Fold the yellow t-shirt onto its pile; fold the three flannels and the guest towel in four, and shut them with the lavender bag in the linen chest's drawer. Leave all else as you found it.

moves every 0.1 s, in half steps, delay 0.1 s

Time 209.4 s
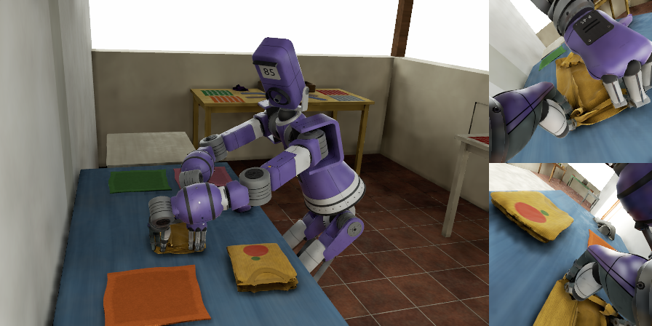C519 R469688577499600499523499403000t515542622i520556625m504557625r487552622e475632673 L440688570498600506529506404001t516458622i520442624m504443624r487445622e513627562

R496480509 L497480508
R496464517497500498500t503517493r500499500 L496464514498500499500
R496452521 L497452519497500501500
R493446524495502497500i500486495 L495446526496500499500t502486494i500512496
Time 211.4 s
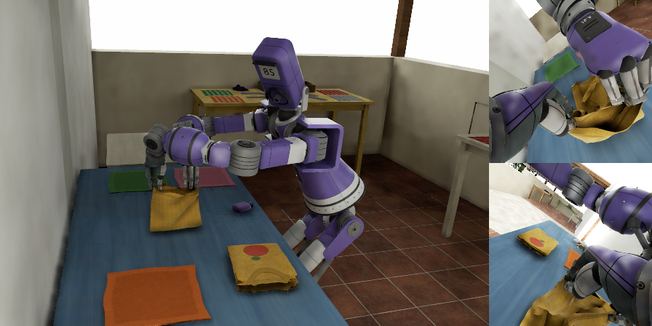C519 R460650620506596474521473406000t516542623i521556626m504553624r488549621e464625728 L431650613505599489534488407000t516457622i521442625m504445624r487447622e501606571

R486516565491500496500 L487516563
R486520565489500498500 L487520563496498499500r500501500
R487526563489500498500 L488526562494496498500
R488528562491500496500e531520559 L486528560494496498500
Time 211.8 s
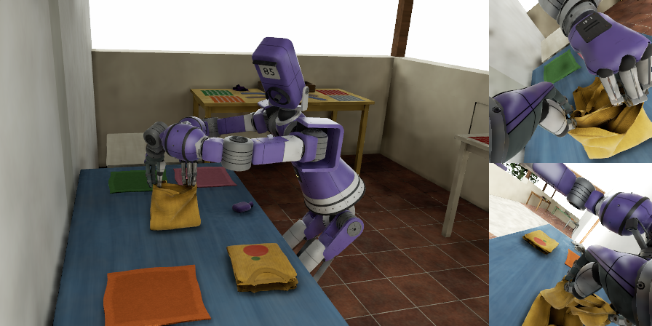C519 R457654634508594466521465408000t516542623i521556626m504553624r488549621e470631741 L428654626506599485535484408000t516457622i521442625m504445624r487448622e496606579

R488530562492500497500e531516554 L487532559495498497500
R488532557492500497500e531518547 L490532555495498497500
R488534554492500497500e533520544 L489532553494496498500
R488538550492500497500e532520535 L488536550494496498500
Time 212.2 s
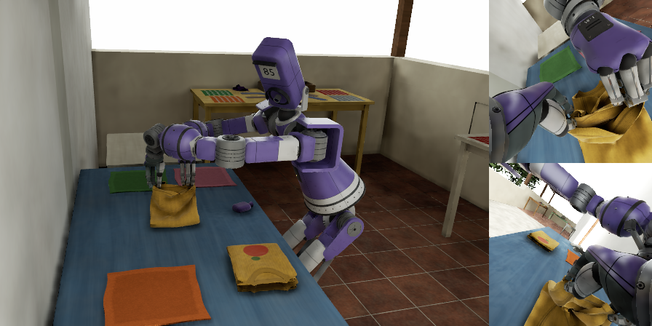C519 R455659645509592461520460411000t516542623i521556626m504553624r488549621e475633750 L426660637508598482537480409000t516457622i521442625m504445624r487448622e492607587

R490540548492500497500e529520529 L490540548496498499500
R490546544494500498500e528520526 L491546542496498499500
R491552542494500498500e526520522 L492550541494498498500
R493552536494500498500 L493550536494498498500
